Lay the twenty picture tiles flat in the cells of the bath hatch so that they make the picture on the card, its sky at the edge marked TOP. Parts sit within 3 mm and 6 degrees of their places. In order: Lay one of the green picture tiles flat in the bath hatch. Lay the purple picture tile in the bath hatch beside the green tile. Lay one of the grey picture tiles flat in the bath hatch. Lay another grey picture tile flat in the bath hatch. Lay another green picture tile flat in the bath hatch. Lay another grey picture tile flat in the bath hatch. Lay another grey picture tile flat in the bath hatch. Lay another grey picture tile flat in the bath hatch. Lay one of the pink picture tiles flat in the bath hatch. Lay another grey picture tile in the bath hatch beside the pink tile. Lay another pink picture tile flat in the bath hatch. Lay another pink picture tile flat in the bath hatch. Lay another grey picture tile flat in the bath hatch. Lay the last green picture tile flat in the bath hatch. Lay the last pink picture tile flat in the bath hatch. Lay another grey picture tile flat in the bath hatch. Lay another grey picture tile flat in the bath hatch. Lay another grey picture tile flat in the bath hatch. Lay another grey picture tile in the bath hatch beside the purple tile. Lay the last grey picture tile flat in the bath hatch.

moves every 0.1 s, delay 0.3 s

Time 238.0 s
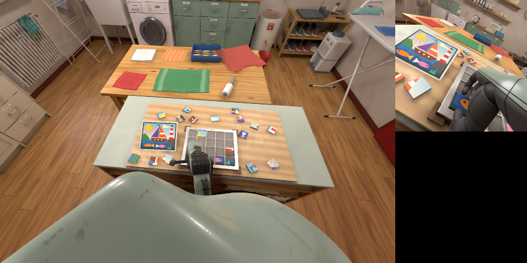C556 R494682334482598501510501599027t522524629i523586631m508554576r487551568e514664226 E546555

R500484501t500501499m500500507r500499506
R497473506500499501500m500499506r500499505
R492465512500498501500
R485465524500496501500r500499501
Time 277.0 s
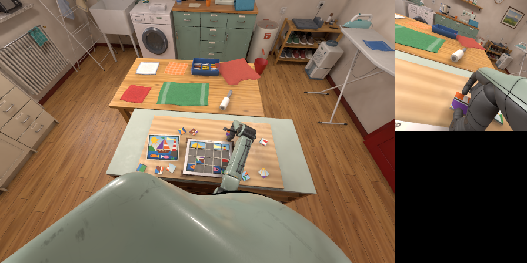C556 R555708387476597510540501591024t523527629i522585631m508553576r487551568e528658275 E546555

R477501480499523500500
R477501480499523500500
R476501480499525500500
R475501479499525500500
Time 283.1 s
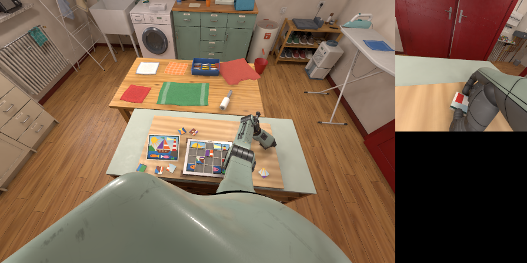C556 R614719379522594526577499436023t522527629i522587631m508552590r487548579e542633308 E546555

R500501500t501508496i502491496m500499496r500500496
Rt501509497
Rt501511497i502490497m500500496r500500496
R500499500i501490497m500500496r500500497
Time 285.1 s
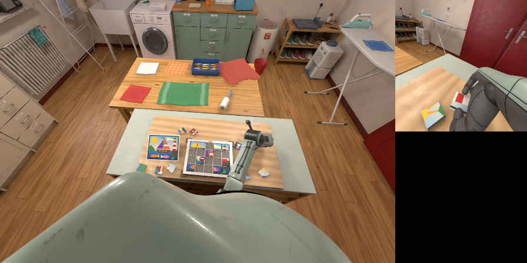C556 R599708374496594533599500513024t522527629i522586631m508554576r487552568e530658273 E546555

R485500495501472500500
R485500495501472501500
R485500495500472501500
R484501495500471501500
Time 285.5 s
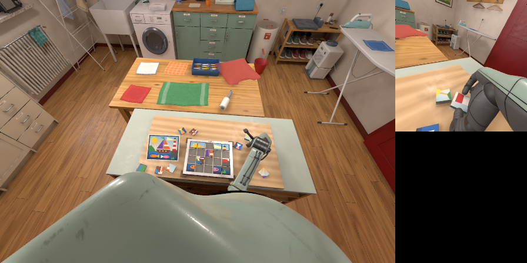C556 R592708371483594529585500553024t522527629i522586631m508554576r487552568e529661265 E546555

R483501494500470501500
R482500494500468501500
R481500494500467501500
R480500494499467501500
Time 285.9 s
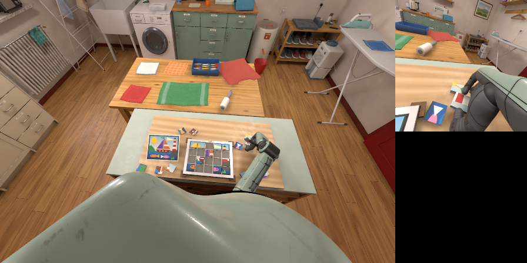C556 R584708369472594519554499584024t522527629i522586631m508554576r487552568e532660264 E546555

R480500494499467501500
R480500494499467501500
R480500494499467501500
R479500493499466502500
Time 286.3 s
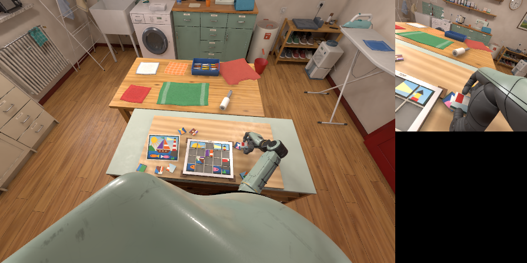C556 R575708365467594503508499600024t522527629i522586631m508554576r487552568e538658268 E546555

R479500493499466501500
R478499493499467501500
R478499493499467501500
R478499493499467501500
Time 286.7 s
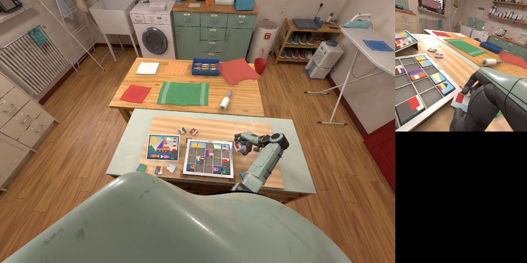C556 R566708362469594487458499591024t522527629i522586631m508554576r487552568e544653277 E546555

R478499492499467500500
R478500492498467500500
R479501492498468500500
R482503493499472500500
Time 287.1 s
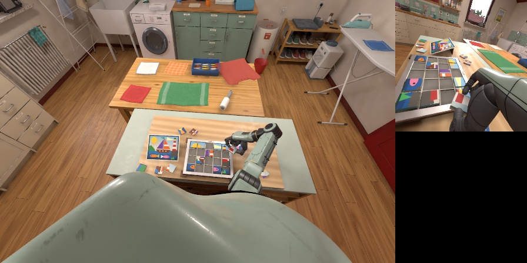C556 R557708358480594474419499559024t522527629i522586631m508554576r487552568e547646288 E546555

R486506494499478501500
R492506496499488501500
R497504498499495500500
hold
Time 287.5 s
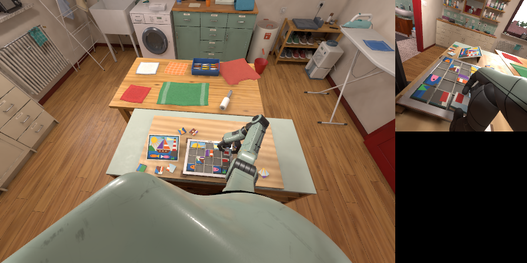C556 R549710354493594467402499518024t522527629i522586631m508554576r487552568e544641298 E546555

hold
hold
R499500500e500496501
Re501491502
Re502486503
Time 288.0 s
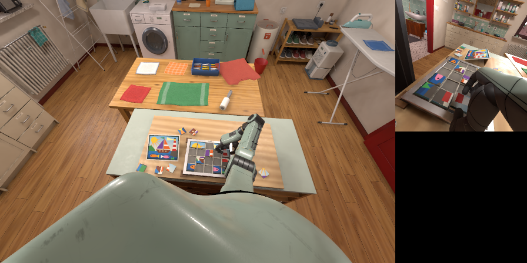C556 R548711354496594466400499510024t522527629i522586631m508554576r487552568e543639301 E546555

Re502485504
Re502487503
hold
hold
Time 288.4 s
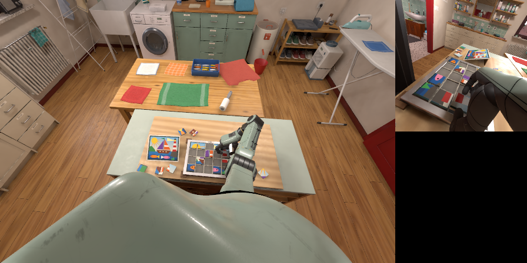C556 R548714354496594466401499510024t522527629i522586631m508554576r487552568e544638302 E546555

hold
hold
R500503500
R501507500
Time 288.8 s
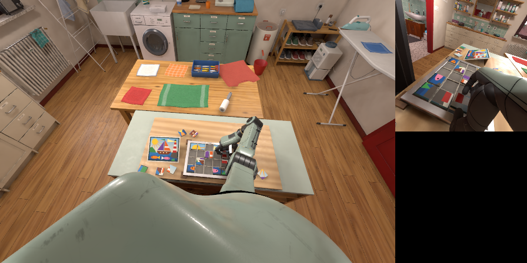C556 R548717354496594466401499510024t522527629i522586631m508554576r487552568e544637303 E546555

R501508501500500499500
R500507501t500508498i501492498
R500504500t500503499i501497499
R500502500t500499500i500501500
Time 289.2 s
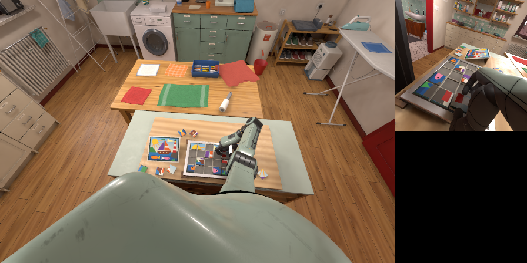C556 R548718354496594466401499510024t522527629i522586631m508554576r487552568e545636304 E546555

hold
Rt500499500i499502500
Rt500498500
Rt500497500i500502500m500499503r500499503
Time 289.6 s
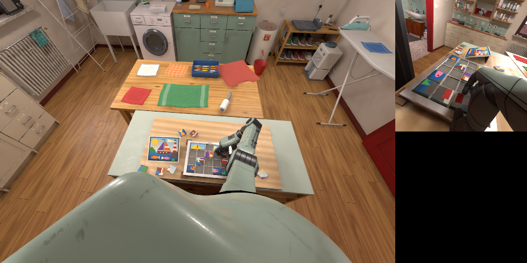C556 R548720354496594466401500510024t522527629i523586630m508554576r487552568e545635305 E546555

Rm500499507r500497507
R500497500t500499500i500501500m500500507r500497508
R501495499500501500500m500500507r500499506
R507492497500503500500m500500506r500500505
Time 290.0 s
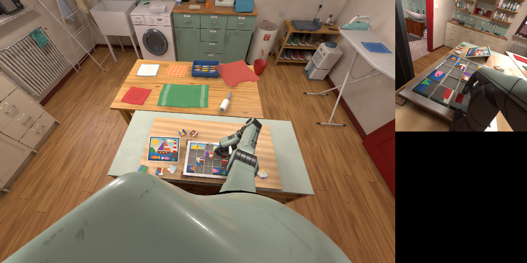C556 R548720354496594466401500510027t522524629i522588630m508554577r487552569e545635305 E546555

R515490494500507500500m500499505r500500503
R527490490500512500500
R536492484500516501500
R542495481500519500500m500500501r500500501
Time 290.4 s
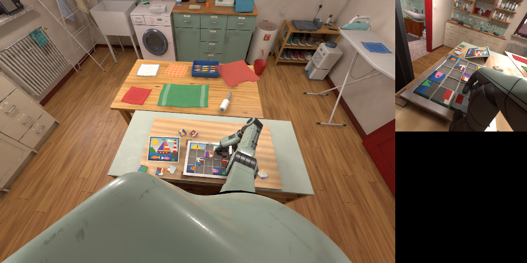C556 R549718353496594466401500512028t522524629i522589630m508553586r487549577e545637302 E546555

R543498479500520500500
R542499479500520500500
R542500477500520500500
R542500476500520499500
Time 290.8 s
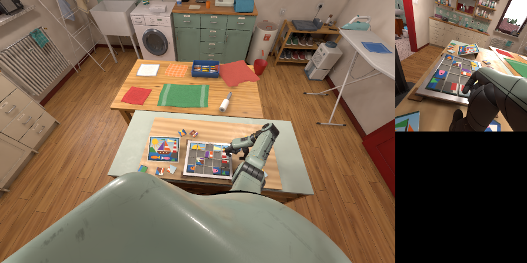C556 R563715347488594468406500535028t522524629i522589630m508552589r487549579e551642292 E546555

R541501475499519499500
R539502475499519500500
R536504476500519499500
R529506479500515499500
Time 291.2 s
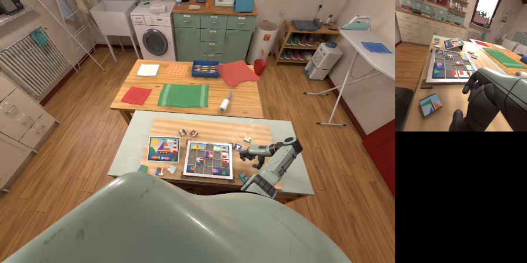C556 R582714337478594474422499563028t522524629i522589630m508552590r487549580e559644281 E546555

R520508485500510499500
R510508492500505499500
R503506498
R501503500499500500500
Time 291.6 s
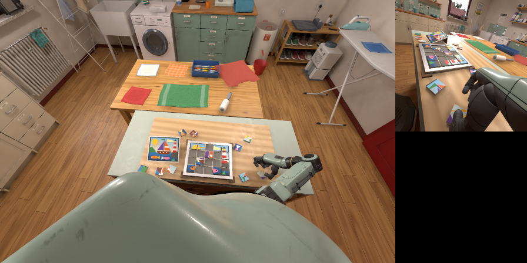C556 R597716327472594481442499581028t522524629i522589630m508552590r487549580e564645272 E546555

hold
hold
hold
R499504500
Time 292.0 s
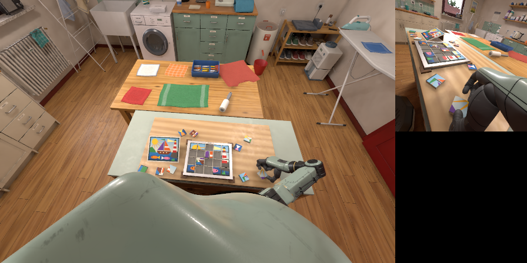C556 R600719325471594482446500584028t522524629i522589630m508552590r487549580e565645271 E546555

R500509500
R500510500
R500508500t500502500i500498500
R500505500t500506500i501495500
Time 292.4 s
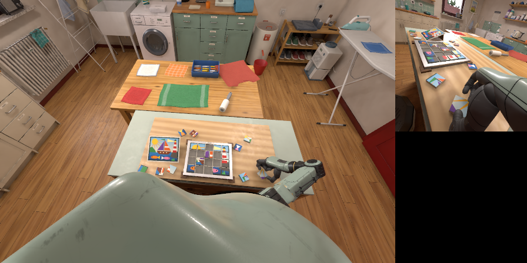C556 R600720325471594481446500584028t522524629i522589630m508552590r487549580e566644271 E546555

R500502500t500509500i501492500
Rt500504500i501495500
Rt500501499i500498499
Rt500504497i501494497m500500497r500500497
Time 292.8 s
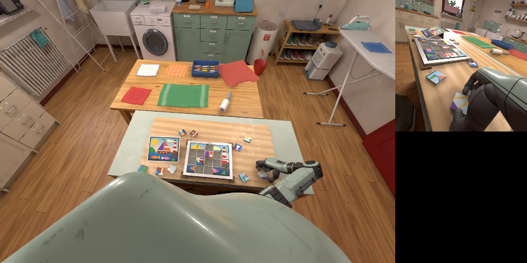C556 R600723325471594481446500584023t522527629i523586631m508552590r487549580e567643272 E546555

Rt500508497i501491496m500499496r500500496
Rt500509497i501490496
Rt500511497i501489496m500500496r500500497
Rm500500496r500500497
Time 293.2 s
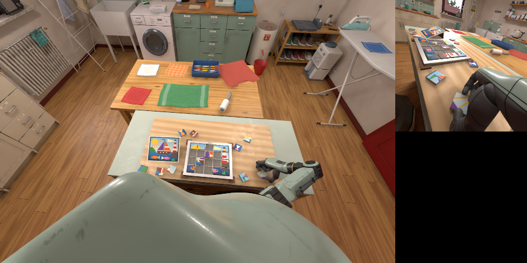C556 R600723325471594481446500584023t523526629i523585631m508552588r487549578e567643272 E546555

R500496500m500500496r500500497
R499491500m500500496r500500497
R497485501501499500500m500500496r500501497
R492482504500497500500
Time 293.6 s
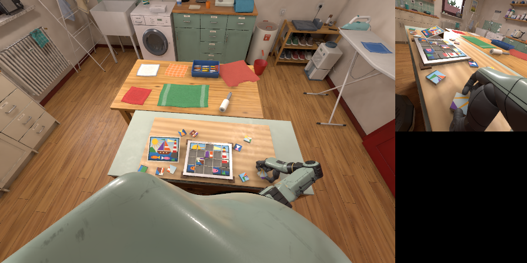C556 R600723325471594481446500584023t522526629i522585631m508552583r487549574e567643272 E546555

R481482512500494500500m500501497r500501497
R470486519500491500500
R462492522499488500500
R458496524499487501500m500502499r500501498
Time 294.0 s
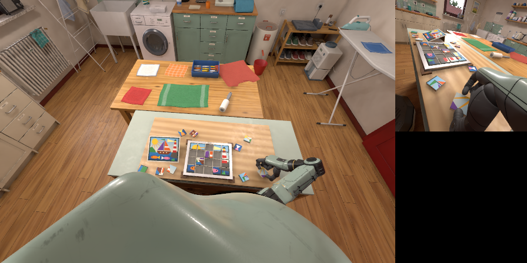C556 R597716326472594481443500582023t522526629i522585631m508552578r487550571e564646271 E546555

R456499524500487501500
R455500523501487501500
R452500521500487501500
R451500521500487500500
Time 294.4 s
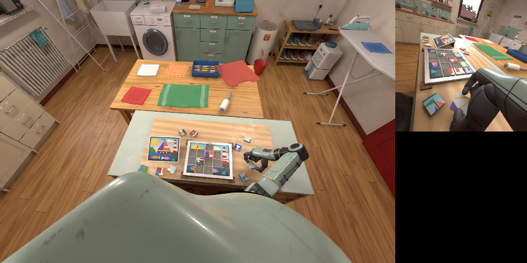C556 R581713336476594475429501571024t522526629i522585631m508554576r487551568e556648276 E546555

R451500520500487500500
R450500518500487501500
R450500516501487501500
R450500514501487501500
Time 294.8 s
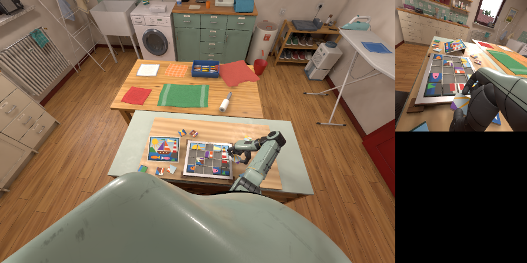C556 R560713346482594471416501554024t522526629i522585631m508555576r487551567e547650282 E546555

R449500513500487501500
R449500512500487501500
R450500510500488501500
R452501508500488500500
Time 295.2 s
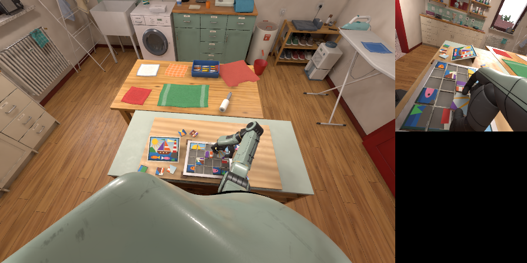C556 R537713353488594468407501536024t522526629i522585631m508555576r487551567e537650288 E546555

R459503505501489500500
R469505504501492501500
R482505502500495501500
R493504501
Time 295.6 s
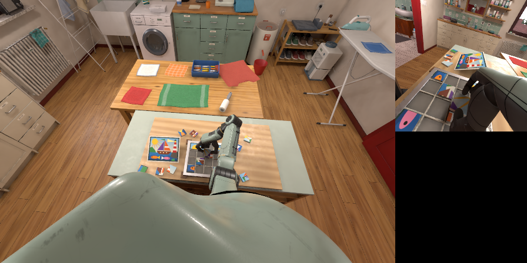C556 R516714357496594466401501517024t522526629i522585631m508555576r487551567e528649294 E546555

hold
hold
hold
hold
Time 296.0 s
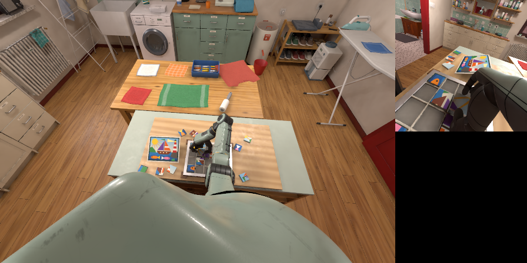C556 R509716358497594466401501510024t522526629i522585631m508555576r487551567e524647296 E546555

R499504500500500501500
R499507499
R500507499
R500506500t500508498i501492498
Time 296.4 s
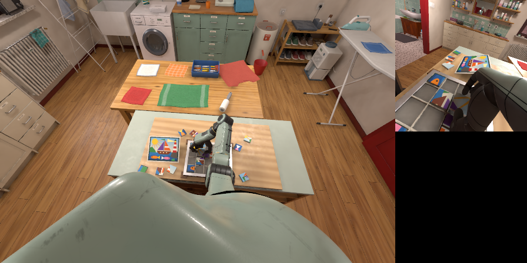C556 R509716358497594466401500510024t522526629i522585631m508555576r487551567e524647297 E546555

R500504500t500503499i500497499
R500502500t500499500i500501500
hold
Rt500499500i500502500
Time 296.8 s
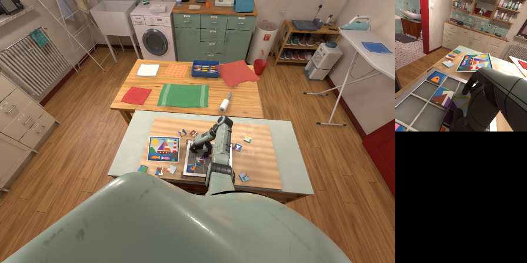C556 R509719357496594466401500510025t522526629i522585631m508555576r487551567e524647297 E546555

Rt500498500
Rt500497500i500503500
hold
R500498500
R499495501
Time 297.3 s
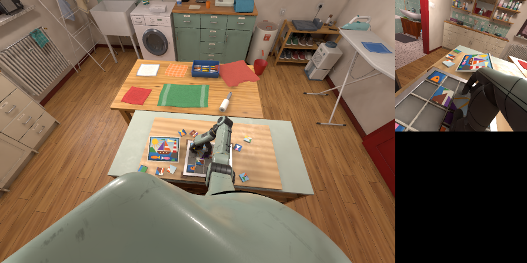C556 R509720357496594466401500510027t522525629i522587631m508555576r487551567e524647297 E546555

R495492507500503500500m500499505r500498505
R490491514500508500500t500501500m500500507r500499506
R483492525500515500500m500500507r500500508
R477494534500521500500m500500507r500499507
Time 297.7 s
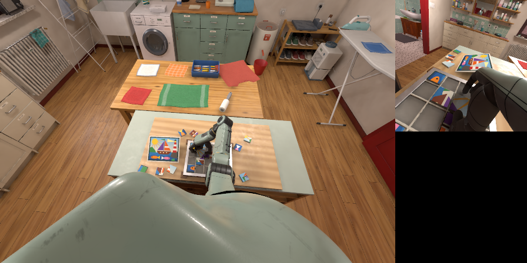C556 R509719358496594466401500510030t522523629i522589631m508555576r487551567e524647297 E546555

R473496538500524500500m500499506r500499506
R471498539501525500500m500499505
R470500540501526500500
R470500539501526500500
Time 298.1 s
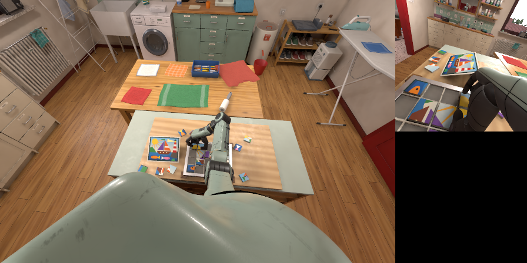C556 R501715368489594467405500531029t522523629i522589631m508554585r487550576e523645300 E546555

R471502538502525500500
R473504536502524500500
R477507530501520500500
R483508522501515500500
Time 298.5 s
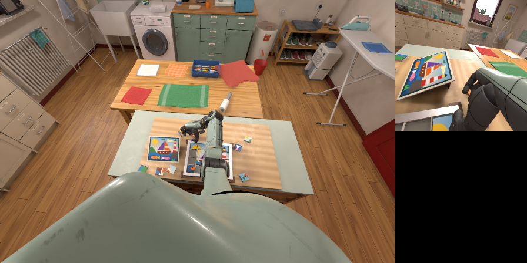C556 R488715386478594472423501564028t522524629i522589631m508553589r487549579e518644302 E546555

R491508512502508500500
R497506504502503500500
hold
R501501499
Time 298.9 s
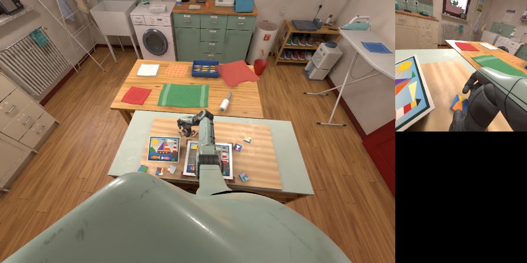C556 R478717399471594480446501584028t522524629i522589631m508553589r487549579e513642305 E546555

hold
hold
R500505500
R500509499
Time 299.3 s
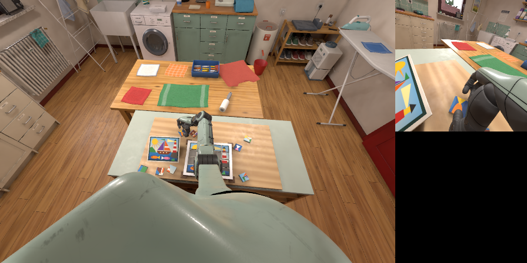C556 R477719401471594482448500585028t522524629i522589631m508553589r487549579e513642305 E546555

R500510499
R501509500t500503500i500498500
R501505500t500506500i500494500
R500502500t500509500i501491500
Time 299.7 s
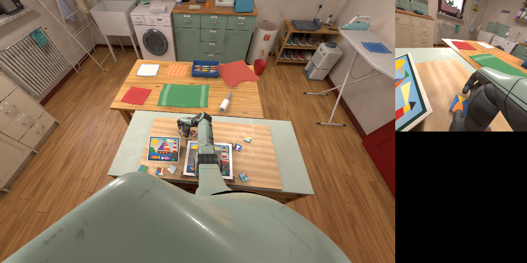C556 R477721400471594483448500585028t522524629i522589631m508553589r487549579e513641306 E546555

Rt500504500i501495500
Rt500501499i500498499
Rt500505497i501494497m500500497r500500497
R500501500t500509496i501491496m500500496
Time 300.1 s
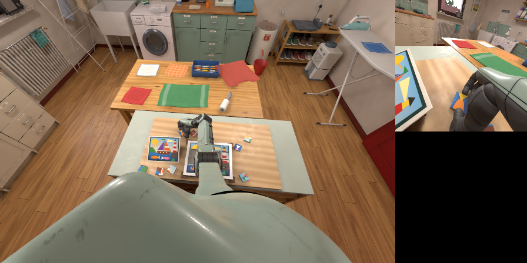C556 R477723400471594483448499585023t522527630i522586631m508553589r487549579e513640307 E546555

Ri502490496r500500496
Rt501511497m500500496r500500497
R500498500m500500496r500500497
R500491500i501489496m500500496r500500497
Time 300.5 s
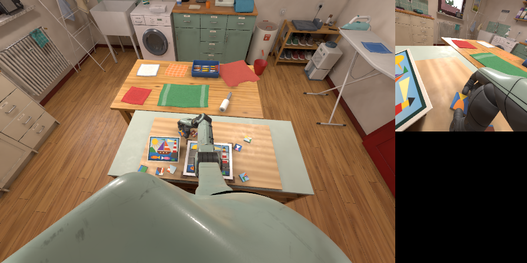C556 R477724400471594483448500585024t522526629i522585631m508553587r487549577e513640307 E546555

R500482500m500500496r500501497
R501474498500502500500
R502470495499504500500m500500497r500501497
R503471493499506500500m500500497r500501497
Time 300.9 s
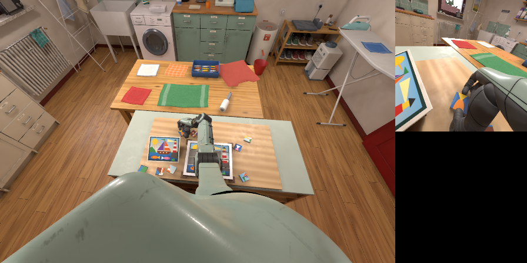C556 R477722400471594483448500585024t522526629i523585631m508553582r487549573e513641306 E546555

R504477489500510500500
R506482485500513500500m500501498r499501498
R507484483500514500500
R508488480499518500500
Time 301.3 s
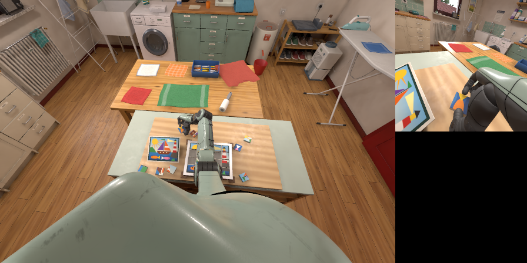C556 R478710399470594484453500588024t522526629i522585631m508553578r487550569e513647298 E546555

R510494474499523500500
R512498470500527500500
R513500468500528500500
R513501468500528500500
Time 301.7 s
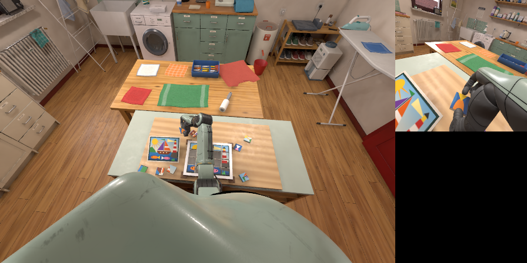C556 R481703392467594492475500597024t522526629i522585631m508554576r486551568e512656282 E546555

R512501469500528500500
R512501470500528500500
R512501469499528500500
R512501469499528499500
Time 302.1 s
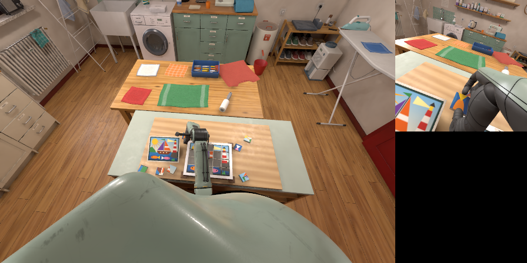C556 R486702379466594506517500599024t522526629i522585631m508554576r486551567e511663260 E546555

R512502468500528499500
R512502468500529499500
R513501468499530500500
R513502466499531500500
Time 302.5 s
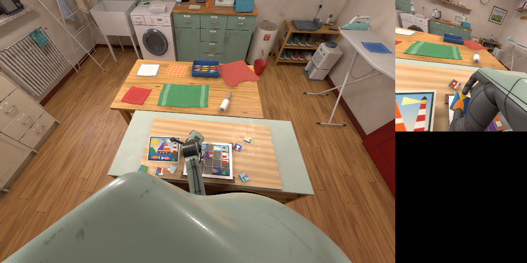C556 R492702365472594520557500582024t522526629i522585631m508554576r486551567e511665244 E546555

R513504464499533499500
R514511464499533499500
R513519466498532499500
R511526470498528500500
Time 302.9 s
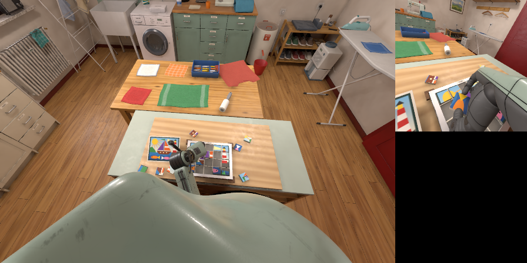C556 R498702351483594531588500548024t522526629i522585631m508554576r486551567e514665236 E546555

R509528477499522500500
R506523486498513499500
R502516494498506500500
R500509498
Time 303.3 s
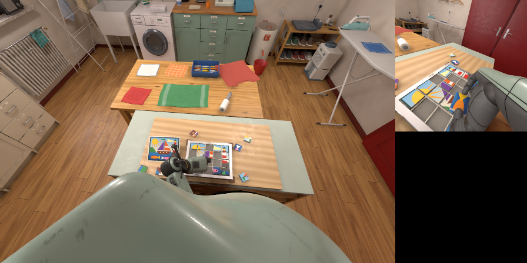C556 R505709336499594535600500502024t523526629i522585631m508554576r486551567e515665236 E546555

hold
hold
hold
R500503500500499500500
